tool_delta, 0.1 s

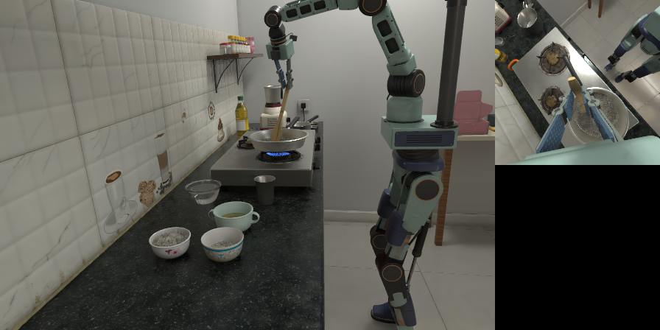R 161 112 1516, 18 92 35, 80 7 -60, 20. Base. Camera 501, -2 29 96, 100 6 0

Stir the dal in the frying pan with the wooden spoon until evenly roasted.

R505525498490503502480 B500500500
